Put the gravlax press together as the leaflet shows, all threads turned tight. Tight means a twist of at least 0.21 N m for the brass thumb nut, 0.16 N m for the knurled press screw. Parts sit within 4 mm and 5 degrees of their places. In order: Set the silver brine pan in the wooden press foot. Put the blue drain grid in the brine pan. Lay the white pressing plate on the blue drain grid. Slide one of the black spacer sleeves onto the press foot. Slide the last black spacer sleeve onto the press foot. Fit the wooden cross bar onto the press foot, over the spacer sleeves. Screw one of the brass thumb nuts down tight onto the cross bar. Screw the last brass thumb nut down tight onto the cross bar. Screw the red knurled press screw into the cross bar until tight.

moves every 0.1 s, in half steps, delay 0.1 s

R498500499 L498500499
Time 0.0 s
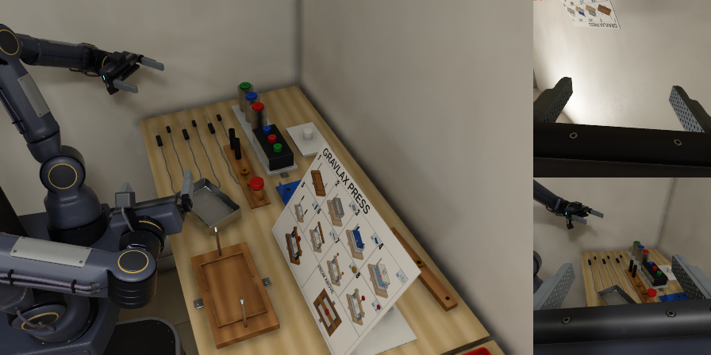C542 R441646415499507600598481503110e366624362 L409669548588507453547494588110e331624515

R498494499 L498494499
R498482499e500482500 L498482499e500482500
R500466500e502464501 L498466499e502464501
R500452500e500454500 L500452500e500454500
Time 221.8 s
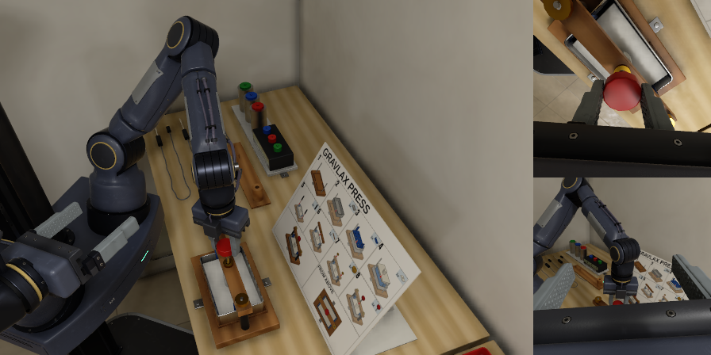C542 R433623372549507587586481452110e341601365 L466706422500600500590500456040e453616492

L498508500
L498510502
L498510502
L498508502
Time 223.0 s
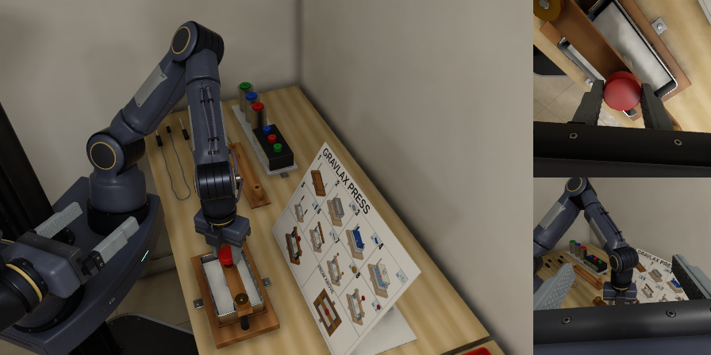C542 R433623372549507587586481452110e341601365 L466713422500600500590500456040e455618490

L498498502
hold
hold
hold
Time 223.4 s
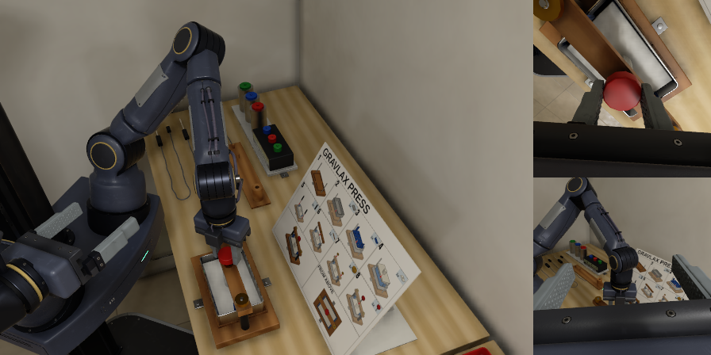C542 R433623372549507587586481452110e342601365 L466713422500600500590500456040e456619491

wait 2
L500498502500524500500
L500500502500552502500
L500500502500580502500
L500500502500598502500
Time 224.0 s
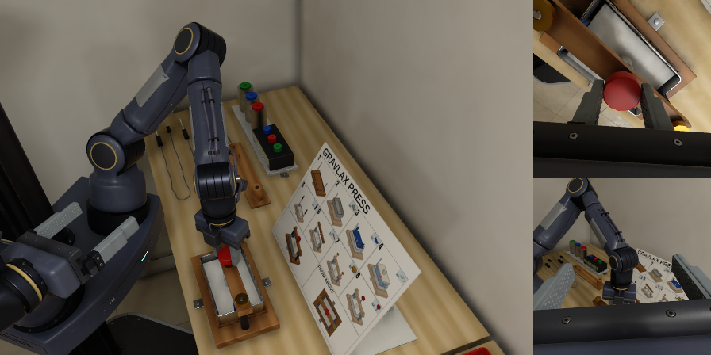C542 R433623372549507587586481452110e341601365 L466713422500600500580500440040e457620491

L500500502500608502500e522526514
L500500502500610502500
L500500502500610500500e526532513
L500500502500610500500
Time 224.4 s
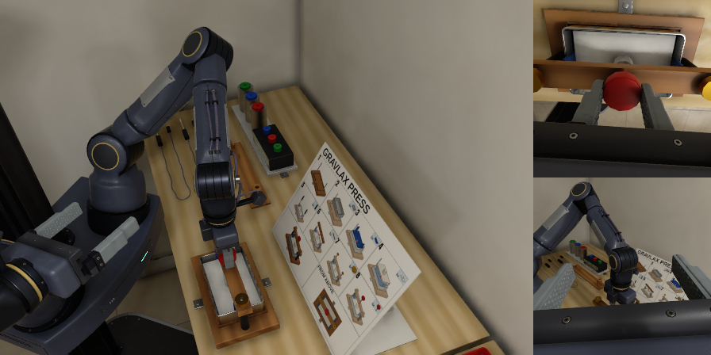C542 R433623372549507587586481452110e342601365 L466713422500600500519500402040e460624494

L502500502500610500500
L502500500500610500500e523534509
L502500500500608500500
L500500500500604500500e521534508
